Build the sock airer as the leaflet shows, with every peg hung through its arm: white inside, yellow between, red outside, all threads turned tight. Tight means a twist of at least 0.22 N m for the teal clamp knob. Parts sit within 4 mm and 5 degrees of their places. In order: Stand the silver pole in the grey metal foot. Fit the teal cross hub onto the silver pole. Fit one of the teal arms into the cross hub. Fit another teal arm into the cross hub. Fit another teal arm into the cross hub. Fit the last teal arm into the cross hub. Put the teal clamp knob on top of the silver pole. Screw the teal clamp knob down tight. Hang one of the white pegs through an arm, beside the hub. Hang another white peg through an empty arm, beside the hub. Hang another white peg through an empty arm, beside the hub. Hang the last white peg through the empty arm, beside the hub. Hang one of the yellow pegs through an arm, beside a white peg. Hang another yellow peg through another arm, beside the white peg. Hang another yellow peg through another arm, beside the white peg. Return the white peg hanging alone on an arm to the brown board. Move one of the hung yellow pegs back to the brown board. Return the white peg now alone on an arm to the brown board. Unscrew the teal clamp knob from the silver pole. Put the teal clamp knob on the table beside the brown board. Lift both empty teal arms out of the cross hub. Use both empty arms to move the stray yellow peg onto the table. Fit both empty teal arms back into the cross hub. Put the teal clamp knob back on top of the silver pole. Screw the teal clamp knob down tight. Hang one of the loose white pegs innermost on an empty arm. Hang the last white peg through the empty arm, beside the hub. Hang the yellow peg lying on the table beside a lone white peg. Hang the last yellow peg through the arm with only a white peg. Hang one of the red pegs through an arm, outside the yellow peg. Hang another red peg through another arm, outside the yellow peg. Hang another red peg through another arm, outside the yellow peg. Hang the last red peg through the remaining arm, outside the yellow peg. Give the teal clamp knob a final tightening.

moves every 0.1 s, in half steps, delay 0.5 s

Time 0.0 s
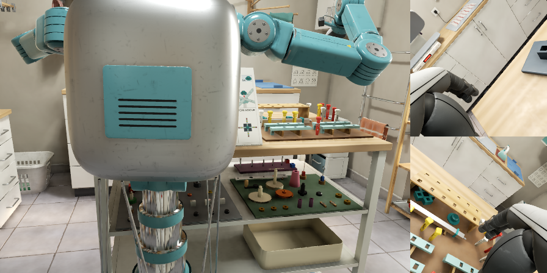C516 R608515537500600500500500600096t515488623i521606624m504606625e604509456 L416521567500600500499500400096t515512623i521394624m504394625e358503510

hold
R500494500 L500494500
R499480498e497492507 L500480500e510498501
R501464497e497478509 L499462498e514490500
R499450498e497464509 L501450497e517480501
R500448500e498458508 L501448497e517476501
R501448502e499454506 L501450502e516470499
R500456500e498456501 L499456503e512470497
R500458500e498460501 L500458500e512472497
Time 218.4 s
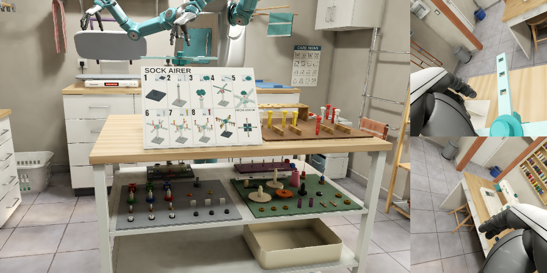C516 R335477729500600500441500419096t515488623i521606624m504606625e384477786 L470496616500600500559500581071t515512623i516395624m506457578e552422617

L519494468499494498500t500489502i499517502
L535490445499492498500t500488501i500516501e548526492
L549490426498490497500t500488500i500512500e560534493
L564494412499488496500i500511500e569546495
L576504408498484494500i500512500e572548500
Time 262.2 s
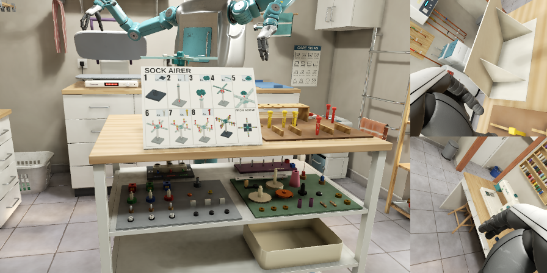C516 R335477729500600500441500419096t515488623i521606624m504606625e385477786 L566510595512599492546502589018t516477624i515430625m506457574e612422663

L614546515501470502500
L607556523501470502500
L599566530501468502500
L584578540502468503500
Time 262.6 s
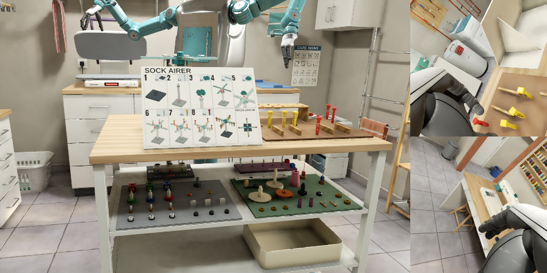C516 R335477729500600500441500419096t515488623i521606624m504606625e385477786 L592518597511599496529500596018t516477624i515430625m506457574e614422670

L573586548502468503500
L558592555501466502500
L546594558499468503500
L534590554499470503500
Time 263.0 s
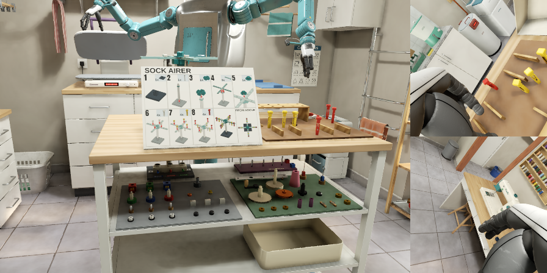C516 R335477729500600500441500419096t515488623i521606624m504606625e385477786 L615529601510600499508500600018t516477624i515430625m506457574e617427674

L526582550501474502500
L518568541501480502500
L515552533499484503500
L510534522499488503500
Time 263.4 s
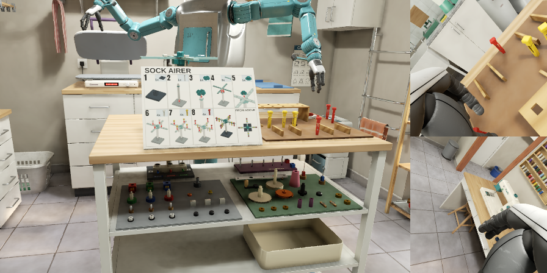C516 R335477729500600500441500419096t515488623i521606624m504606625e385477786 L630547611507600502484499599018t516477624i515430625m506457574e623445683

L507522514500492500500
hold
hold
L500500500
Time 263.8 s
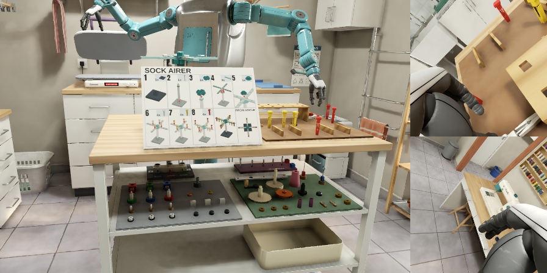C516 R335477729500600500441500419096t515488623i521606624m504606625e385477786 L635563621504600503467498594018t516477624i515430625m506457574e622463693

hold
hold
L501508497
L501522497500502500500
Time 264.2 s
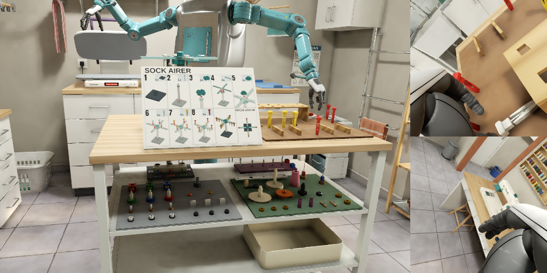C516 R335477729500600500441500419096t515488623i521606624m504606625e385477786 L636567624504600503463498593018t516477624i515430625m506457574e621469697

L498534497
L499540498
L499536498e491536497
L500528500e489534505
L498516501e492524506
L500506500e497510502
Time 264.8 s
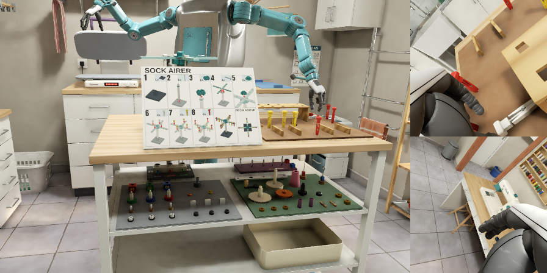C516 R335477729500600500441500419096t515488623i521606624m504606625e385477786 L636569623504600503463498593018t516477624i515430625m506457574e621470696

Le498504501
L500500500t500499500i500499500
Lt500495500i500504500
hold
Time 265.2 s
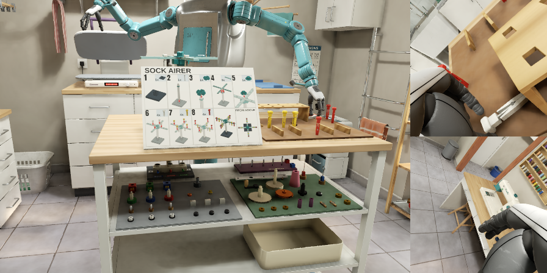C516 R335477729500600500441500419096t515488623i521606624m504606625e385476786 L636577623504600503464498593018t516477624i515430625m506457574e619478695

Lt500495500
Lt499495500i500504500
Li500504500
Lt500496500
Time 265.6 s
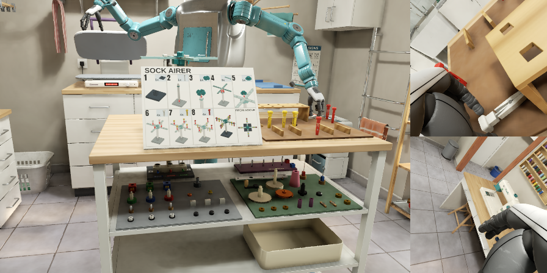C516 R335477729500600500441500419096t515488623i521606624m504606625e385476786 L636578623504600503464498593018t516476624i515430625m506457574e618479696

Lt500495500i500504500
Lt500498499i500502499
Lt501495498i501506498m500500498
Lt501491497i502509497m500500497
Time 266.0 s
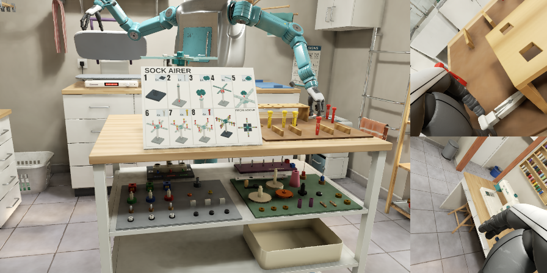C516 R335477729500600500441500419096t515488623i521606624m504606625e385477786 L636578623504600503463498593010t516471625i515434625m506457574e618479696

Lt501490497
Lm500500497
Li501509498m500500497
Lm500500497
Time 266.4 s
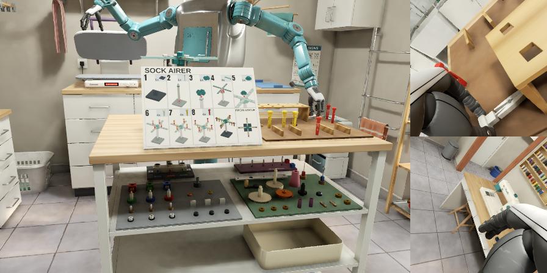C516 R335477729500600500441500419096t515488623i521606624m504606625e385476786 L636578623504600503463498593007t515468625i515436626m506457574e618479696

Lm500500497
L500496500
L503482501m500500497
L506464501
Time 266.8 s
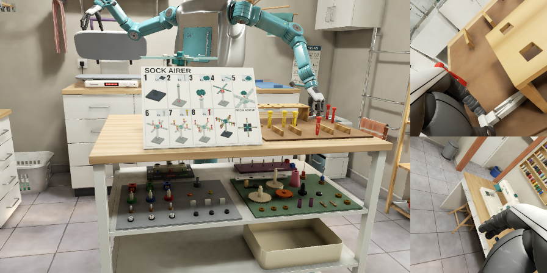C516 R335477729500600500441500419096t515488623i521606624m504606625e385476786 L636578623504600503463498593005t515467624i516437625m507456571e618479696

L509442503502500496500m500500497
L509426503503502491500
L504414502508508480500
L498412501510518472500m500499498e513422501
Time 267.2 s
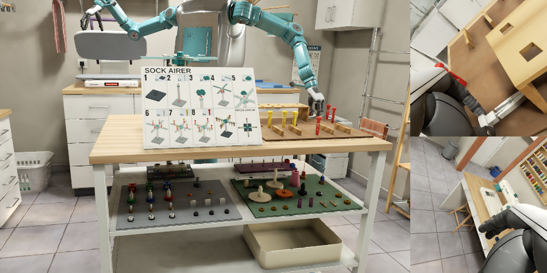C516 R335477729500600500441500419096t515488623i521606624m504606625e385476786 L636577623504600503463498593005t515467624i516437625m507456567e618479696

L483422497509536467500e509412489
L469434494507554467500e504426495
L461442492502562467500e498444511
L462444494499562469500e494456523
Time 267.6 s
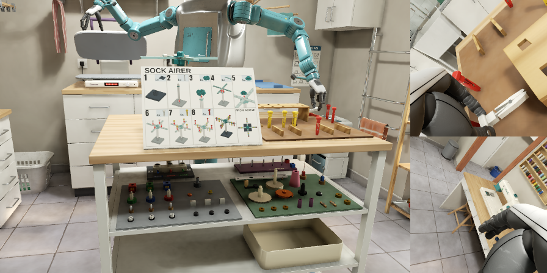C516 R335477729500600500441500419096t515488623i521606624m504606625e385476786 L638566624507600504464498593006t515467624i516437625m507456564e620470698

L460444498494562470500e490466531
L458446499493562471500e487470535
L460454501491556475500e489460519
L461462500489548481500e492448503
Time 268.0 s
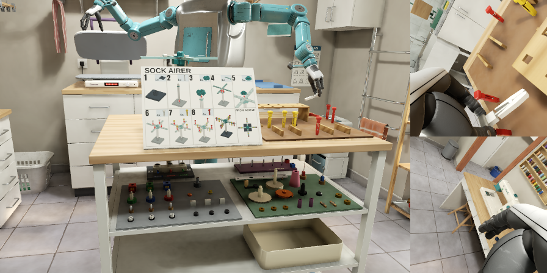C516 R335477729500600500441500419096t515488623i521606624m504606625e385477786 L635549623530595505487498599006t515467624i516437625m507455562e622454698

L461468502489544483500e492450488
L459470503488542486500e492454488
L456472503487542487500e492460488
L455472504487544487500e492466491
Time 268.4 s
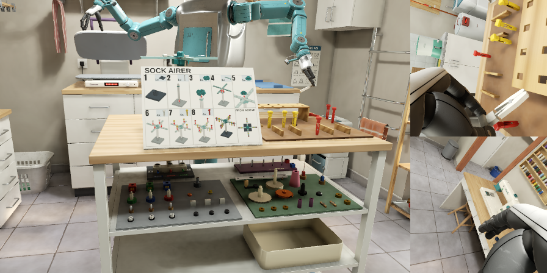C516 R335477729500600500441500419096t515488623i521606624m504606625e385477786 L627537622549586484532499595006t515467624i516437625m507455562e620445704

L445468503485550488500e491464482
L436464505481556489500e489450459
L424464505478562493500e489444426
L415466506477564494500e487450405
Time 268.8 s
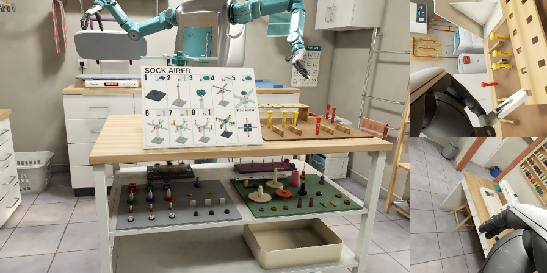C516 R335477729500600500441500419096t515488623i521606624m504606625e385477786 L619529621551577461561500579006t515467624i516437625m507455562e618435703

L413464507476566497500e484462400
L415464506476566499500e485476413
L418464504475566502500
L419462501474566505500
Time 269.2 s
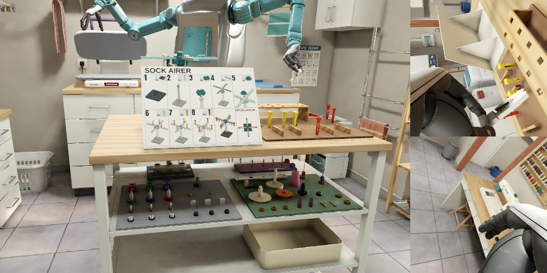C516 R335477729500600500441500419096t515488623i521606624m504606625e385477786 L608522621539567437585501553006t515467624i516437625m507455562e616426698

L419462501476566507500
L418464500478564510500
L416464496478564514500e501516466
L413462493478564517500e504524466
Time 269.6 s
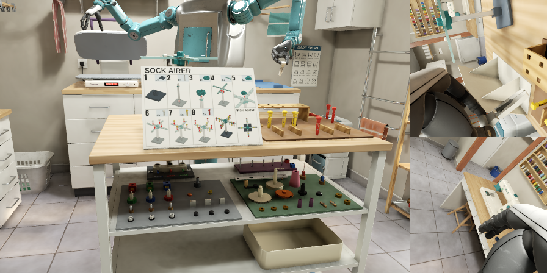C516 R335477729500600500441500419096t515488623i521606624m504606625e385476786 L588514622506554416600503509006t515467624i516437625m507455562e613417679

L407460490476560521500
L400458483475556524500
L394458475475544527500
L391460470476532528500
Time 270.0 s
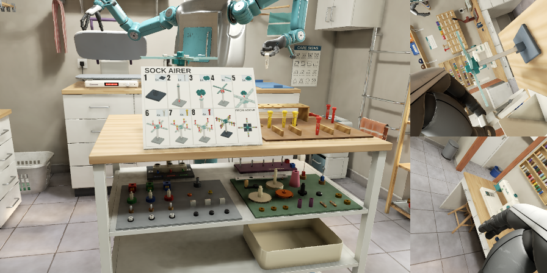C516 R335477729500600500441500419096t515488623i521606624m504606625e385476786 L569505623463538416592506462006t515467624i516437625m507455562e612417671

L386470477481522522500
L382480490487516513500e499564455
L379490506494512506500e495562457
L380498515500508500500
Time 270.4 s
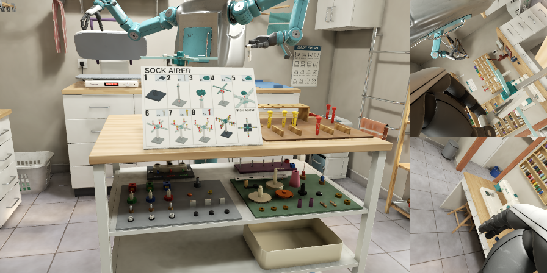C516 R335477729500600500441500419096t515488623i521606624m504606625e385477786 L548496621425517436566507425006t515467624i516437625m507455562e613424662

L389504521504506495500
L402506522504504492500
L420508520505502489500
L436508519504502492500
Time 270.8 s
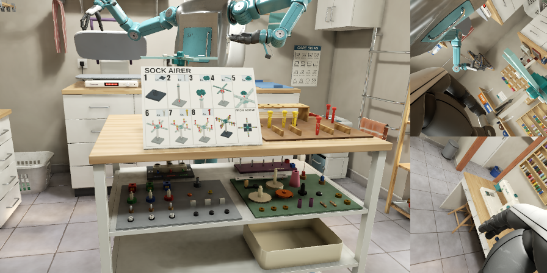C516 R335477729500600500441500419096t515488623i521606624m504606625e385477786 L524489617413497451549505413006t515467624i516437625m507455562e613437652

L456506513503502493500
L472504509
L486502504502500496500
hold
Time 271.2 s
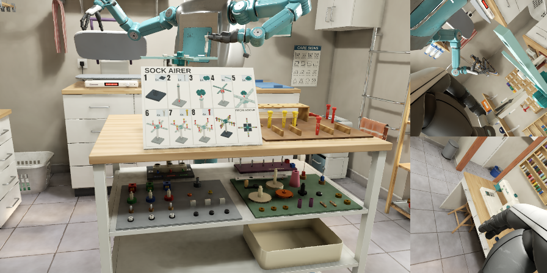C516 R335477729500600500441500419096t515488623i521606624m504606625e385477786 L500489621410498456544505410006t515467624i516437625m507455562e610449642

hold
hold
L503508498500504500500
L506516498498508501500
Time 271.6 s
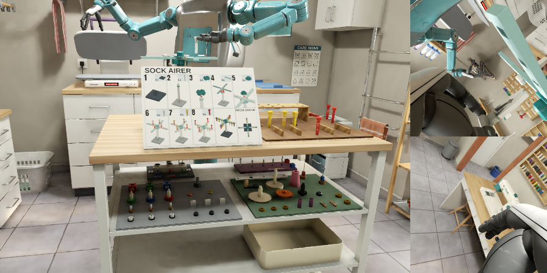C516 R335477729500600500441500419096t515488623i521606624m504606625e385477786 L490490624410503457543504410006t515467624i516437625m507455562e606456637

L504520499
L502518499500502500500
L500514500
L500510500
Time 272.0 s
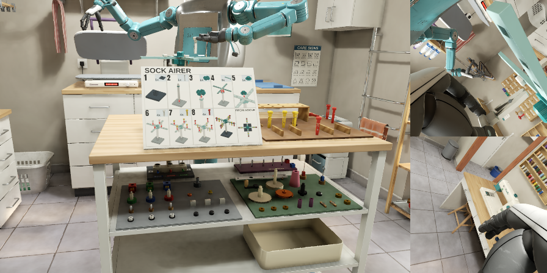C516 R335477729500600500441500419096t515488623i521606624m504606625e385477786 L489490624410504457543505410006t515467624i516437625m507455562e606456636

L500506500
hold
hold
hold
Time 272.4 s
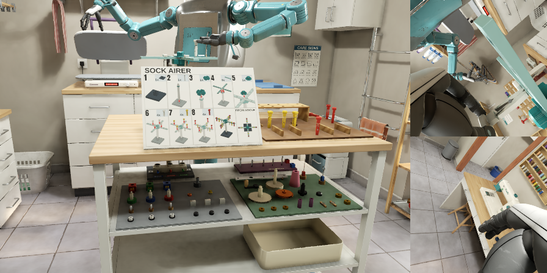C516 R335477729500600500441500419096t515488623i521606624m504606625e385477786 L490494624408503461539504408006t515467624i516437625m507455562e605458636

L500510500
L500522500
L497532499501500494500
L496536498503500491500
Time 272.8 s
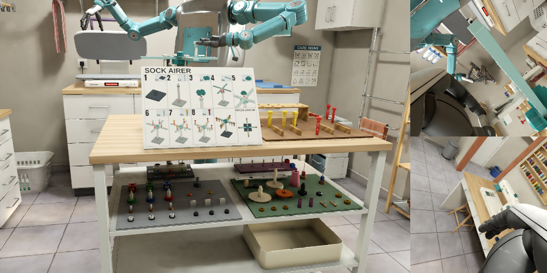C516 R335477729500600500441500419096t515488623i521606624m504606625e385477786 L490495624408503461539504408006t515467624i516437625m507455562e605459635

L497536499507500486500
L497534499508500483500
Re500502500 L497524499506500487500t501492498i501510497e492496491
L498516501505500489500e491490487
L500512500503500491500e493488490
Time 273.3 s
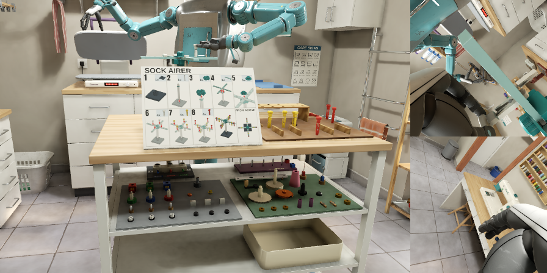C516 R335477729500600500441500419096t515488623i521606624m504606625e385477786 L490499624408505461539504408006t515467624i516437625m507455562e604461635

L502514499503500491500e496492493
L503512501e497498495
hold
hold
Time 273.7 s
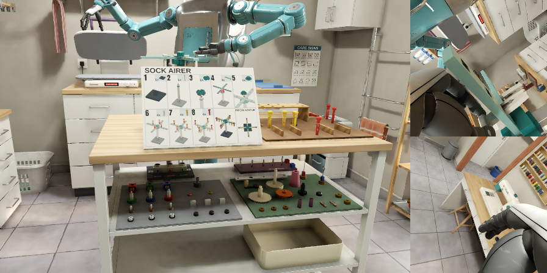C516 R335477729500600500441500419096t515488623i521606624m504606625e385477786 L489506624409515461540504408006t515467624i516437625m507455562e603462633

hold
hold
Lt501496499i501505499
Lt499500500i500501500
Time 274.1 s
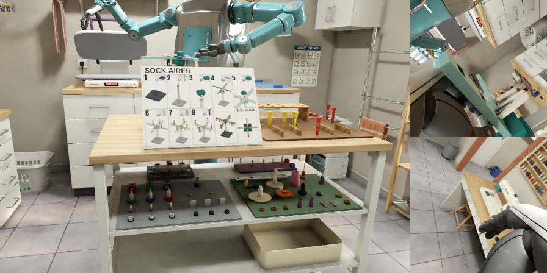C516 R335477729500600500441500419096t515488623i521606624m504606625e385477786 L489509624410521462540504408006t515467624i515437625m507455562e602460632

Lt500501500i500499500
Lt500502500i500498500
Lt500502500i500498500
Lt500503500i500497500
Lt500506500i500495500m500501504
Li500496500m500501506
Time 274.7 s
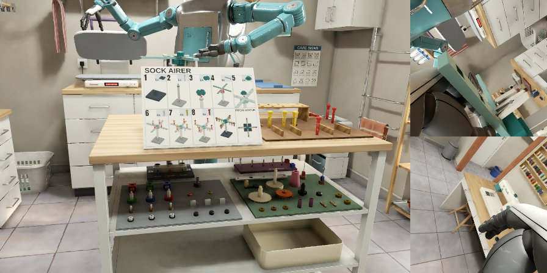C516 R335477729500600500441500419096t515488623i521606624m504606625e385477786 L489509624410521462540504408008t515469624i515436625m507455562e602460632

hold
Lm500500506
Lm499500506
hold
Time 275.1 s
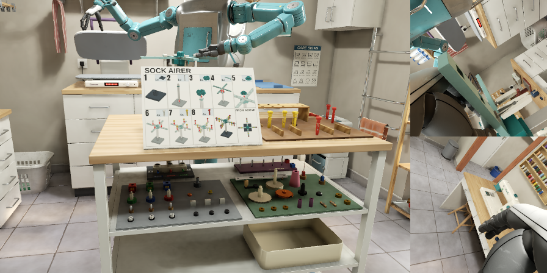C516 R335477729500600500441500419096t515488623i521606624m504606625e385477786 L489509624410521462540504408012t515471624i515434625m507455562e602460632

hold
L501482502499494503500m500500502
L504462502501488504500
L508440494504482517500
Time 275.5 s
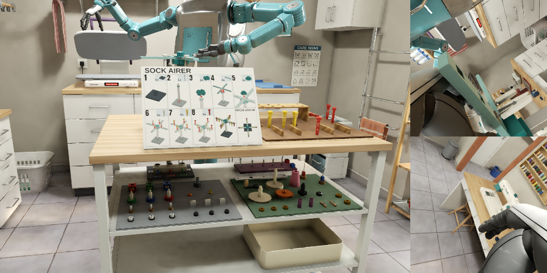C516 R335477729500600500441500419096t515488623i521606624m504606625e385477786 L489509624410521462540504408017t515476624i515430625m507457570e602460632

L516430484508476526500
L542458462509458521500
L568498443512442507500
Re500500500 L581532434514436493500e540494563
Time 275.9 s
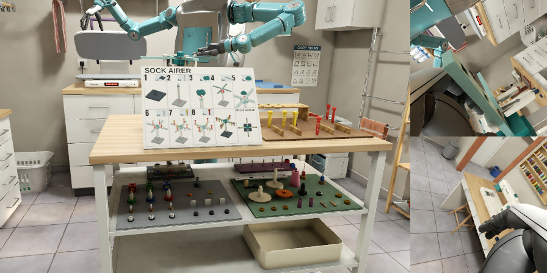C516 R335477729500600500441500419096t515488623i521606624m504606625e385477786 L490506624411520459542504410017t515476624i515430625m506457574e602460633

L581550434516436484500
L578558433519438482500
L578562433522440483500
L580562432523440484500
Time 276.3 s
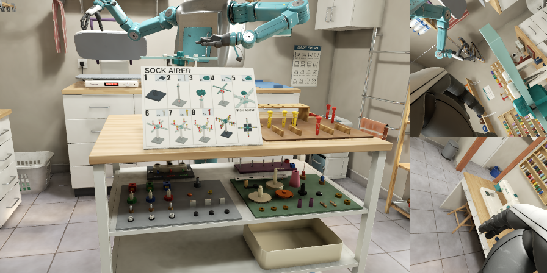C516 R335477729500600500441500419096t515488623i521606624m504606625e385477786 L496496618421512440562516423017t515476624i515430625m506457574e609457640

L583564433524438486500
L580564432527436489500
L579564430529436493500
L572562435529436497500
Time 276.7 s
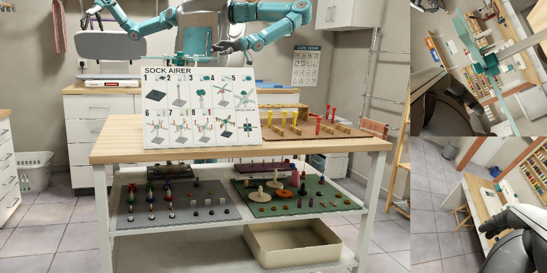C516 R335477729500600500441500419096t515488623i521606624m504606625e385477786 L514507603457528414590515460017t515476624i515430625m506457574e615457651

L568558440527434501500
L562554449527432504500
L556548455526432509500
L551544461523432513500
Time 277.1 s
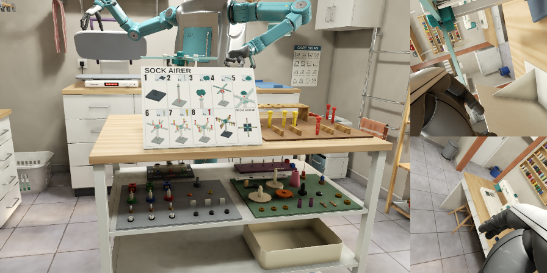C516 R335477729500600500441500419096t515488623i521606624m504606625e385477786 L532521589499546411599511505017t515476624i515430625m506457574e614457649

L547542469522432514500
L542538477518432517500
L538536482515432519500
L536536486513432520500e462506465
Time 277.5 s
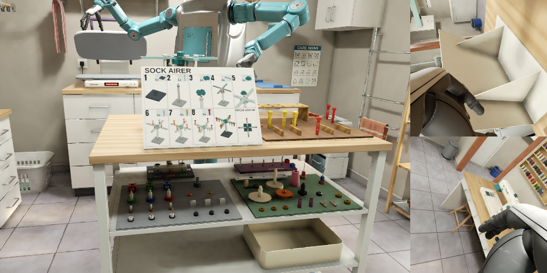C516 R335477729500600500441500419096t515488623i521606624m504606625e385477786 L548534578536563432586506551017t515476624i515430625m506457574e608459640

L536534486510434522500
L536530486507438522500
L534530489506444520500
L528524491501454516500
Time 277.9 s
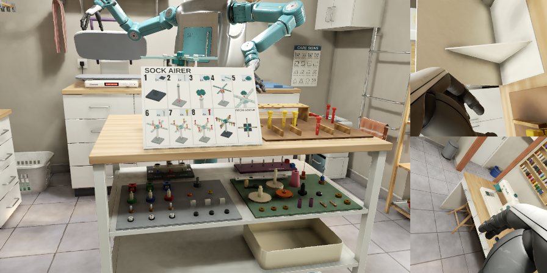C516 R335477729500600500441500419096t515488623i521606624m504606625e385477786 L559543573554576465551503586017t515476624i515430625m506457574e601461632

L523518494499464513500
L517512496499474510500
L509508496500484507500
L504506499499492503500
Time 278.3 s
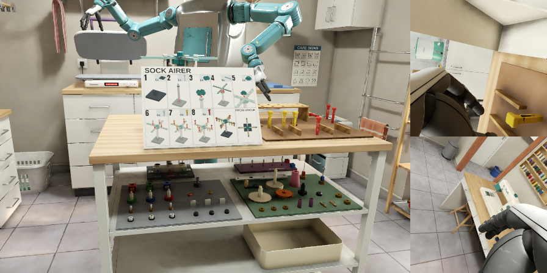C516 R335477729500600500441500419096t515488623i521606624m504606625e385477786 L567550572550586496506501600017t515476624i515430625m506457574e595462626

L502502499500498500500
hold
hold
hold
